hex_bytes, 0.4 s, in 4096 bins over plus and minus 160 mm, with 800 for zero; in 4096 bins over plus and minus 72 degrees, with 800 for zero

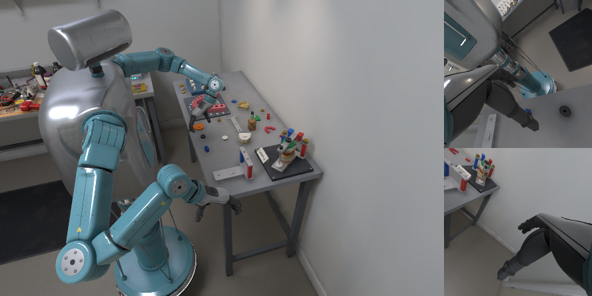R -41 697 515, 0 100 0, 96 0 27, 96, tips 15 -12 123, 21 106 124, 4 106 125. L -141 833 1164, 0 100 0, 76 0 65, 96, tips 16 11 123, 22 -104 125, 6 -97 126. Base. Camera 963, -2 65 76, 100 4 0

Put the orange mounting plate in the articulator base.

80080080080080080000080080080080080080080080080082C81C81980080079D1737EA7A3807811866805802856800800800800
